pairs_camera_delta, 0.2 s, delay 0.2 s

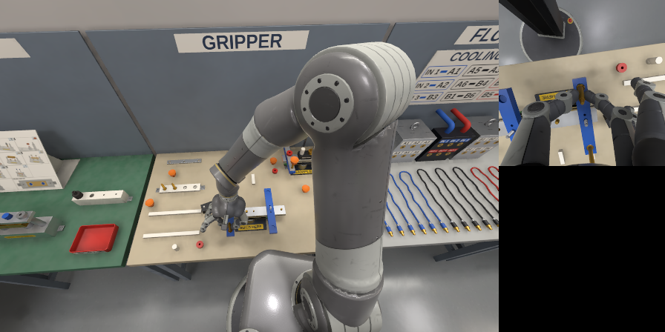R -76 224 756, -5 73 68, -99 -12 5, 6, tips 0 -17 175, 30 95 176, 0 13 178, -30 95 176. Base. Camera 1725, 0 -59 -80

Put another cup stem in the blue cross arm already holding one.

position x=+0 y=+8 z=-6 rotation rx=+10.5 ry=-0.7 rz=+0.4 grip=-6 thumb thumb_x=+0 thumb_y=+6 thumb_z=-2 index index_x=+0 index_y=+0 index_z=+0 middle middle_x=+0 middle_y=-10 middle_z=-4 ring ring_x=+0 ring_y=+0 ring_z=+0 | base forward=+0 left=+0 turn_left=+0.0
